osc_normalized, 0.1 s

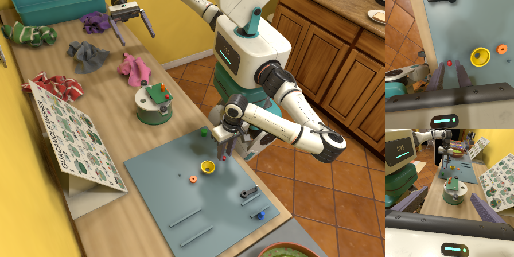R 464 -215 242, -16 89 -43, 98 17 0, 128. L 301 346 41, 0 0 -100, 99 16 0, 32. Base. Camera 696 851 893, -29 -59 -75, -92 39 6

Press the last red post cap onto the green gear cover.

[0.000, 0.000, 0.000, 0.000, 0.000, 0.000, -1.00, 0.001, 0.001, -0.017, 0.000, -0.001, 0.014, 1.00, 0.000, 0.000, 0.000]
